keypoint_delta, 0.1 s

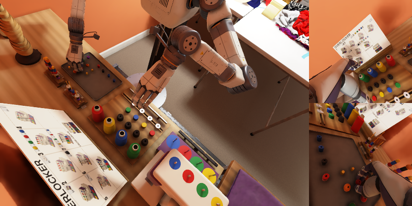R -266 771 636, 0 100 0, -4 0 -100, 13, tips 15 32 125, 24 60 125, 7 60 126, -10 40 66, -22 39 59. L 76 477 321, 0 100 0, 67 0 75, 96, tips 15 12 123, 21 -106 124, 4 -106 125, -13 -107 122, -28 -104 102. Base. Camera 1550, 19 85 50, 98 -22 0

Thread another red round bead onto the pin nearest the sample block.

R500500500499500487500500514t501508498i500498499m499498499r500500498l501500497 L500500500 B500500500
